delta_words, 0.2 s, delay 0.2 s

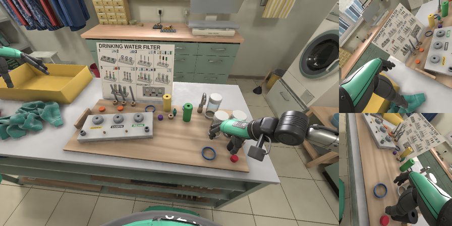R 197 436 245, -1 100 -1, -64 0 77, 71, tips 15 4 125, 24 90 126, 6 90 125, -10 40 66, -22 39 60. L -548 274 441, 0 100 0, -60 0 -80, 96, tips 15 12 123, 21 -106 124, 4 -106 125, -13 -107 122, -28 -104 102. Base. Head 7 45. Camera 1391, 0 74 68, 100 1 0

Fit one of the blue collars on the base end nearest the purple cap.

R left 34 down 48 away 1 ccw 3 open 1t500500500i500501500m501500500r500500499l500500500 L left 1 down 5 away 1 cw 1 B500500500
